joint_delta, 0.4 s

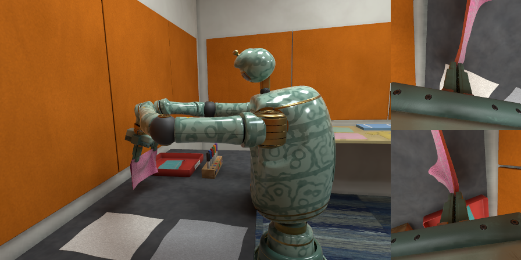R joints 102 20 -83 79 109 -108 2, 630 -97 200, 30 -1 -95, 95 0 30, 3. L joints 103 20 -84 79 109 -105 0, 629 91 201, 30 -1 -95, -95 2 -30, 3. Torso joints 256. Base. Camera 98 1038 493, 26 -95 -17, -96 -26 -5

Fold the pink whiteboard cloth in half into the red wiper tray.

R499503501502500501499503 L501497499498500499501502 B500496500
